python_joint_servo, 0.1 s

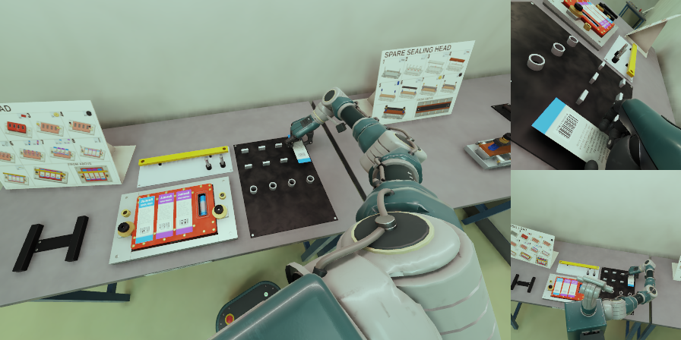R joints 38 55 -35 45 103 -82 -101, 499 -462 904, 0 3 -100, 29 96 2, 26, tips 16 19 107, 16 76 107, 6 44 67, -10 41 60, -22 40 54. Torso joints 833. Base. Head -30 56. Camera 115 -42 1542, 48 -27 -83, -50 -87 0
arm.servo_j([0.659, 0.959, -0.606, 0.777, 1.802, -1.438, -1.771])
arm.gripper.move(0.026)
arm.move_thumb(0.016, 0.019, 0.107)
arm.move_index(0.016, 0.076, 0.107)
arm.move_middle(0.006, 0.044, 0.067)
arm.move_ring(-0.010, 0.041, 0.060)
arm.move_little(-0.022, 0.040, 0.054)
torso.move(0.833)
base.move(0.000, 0.000, 0.000)
head.move(-0.521, 0.979)

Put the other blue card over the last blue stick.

arm.servo_j([0.658, 0.964, -0.604, 0.786, 1.804, -1.440, -1.764])
arm.gripper.move(0.022)
arm.move_thumb(0.016, 0.020, 0.106)
arm.move_index(0.016, 0.073, 0.107)
arm.move_little(-0.021, 0.040, 0.054)
head.move(-0.518, 0.977)
